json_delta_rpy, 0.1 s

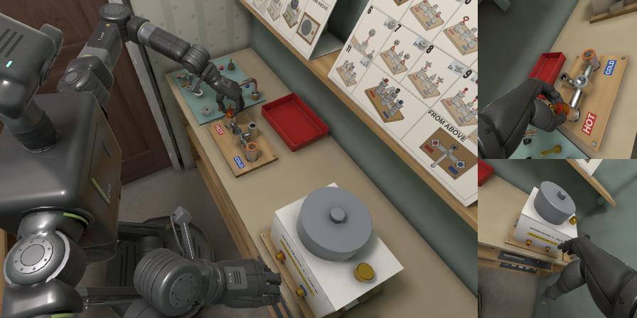R 362 -293 237, 0 0 -100, 100 0 0, 96, tips 15 -12 123, 21 106 124, 4 106 125, -13 107 122, -28 104 102. L 423 315 98, -1 0 -100, -94 33 1, 20, tips 16 -28 124, 24 -62 125, 6 -63 125, -10 -41 56, -22 -42 51. Base. Camera 347 -406 834, 8 56 -82, 99 -17 -2

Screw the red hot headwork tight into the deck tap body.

{"left": {"rotation": {"roll": -0.2, "pitch": -0.3, "yaw": -7.4}, "grip": 0.05}}
